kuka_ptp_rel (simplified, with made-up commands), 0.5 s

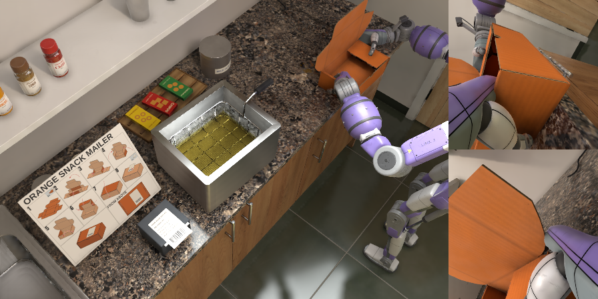R joints 35 15 -7 61 100 -60 5, 537 -79 994, -11 99 -5, 98 10 -14, 96, tips 14 -9 123, 21 103 125, 4 102 125, -13 102 122. L joints 34 32 -33 93 64 -52 -79, 511 111 932, 59 -3 -81, 1 100 -3, 7, tips 13 -37 123, 21 -59 124, 4 -57 125, -12 -58 122. Torso joints 535. Base. Camera 24 1225 2234, 38 -40 -83, -73 -68 -1

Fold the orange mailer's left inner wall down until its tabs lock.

R: PTP_REL {A1 0.04, A2 11.31, A3 -0.71, A4 4.03, A5 -3.31, A6 -3.07, A7 13.36}
R: SET_thumb({thumb_x 1.2, thumb_y -1.8, thumb_z -1.0})
R: SET_ring({ring_x 0.0, ring_y 1.5, ring_z 0.2})
L: PTP_REL {A1 -0.06, A2 -0.01, A3 -0.01, A4 -0.06, A5 0.04, A6 0.03, A7 -0.06}
L: GRIP(0.0)
L: SET_thumb({thumb_x -1.2, thumb_y -0.2, thumb_z -0.6})
